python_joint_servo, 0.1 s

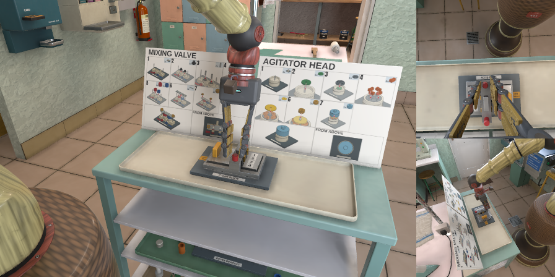R joints 17 -1 68 60 -6 63 -24, 529 -181 98, -20 -4 -98, -18 98 0, 24. Torso joints 245. Camera -83 -461 494, 76 44 -48, 50 -87 -1
arm.servo_j([0.299, -0.014, 1.191, 1.039, -0.108, 1.106, -0.418])
arm.gripper.move(0.024)
torso.move(0.245)

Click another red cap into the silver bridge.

arm.servo_j([0.336, -0.171, 1.259, 1.142, -0.024, 0.933, -0.498])
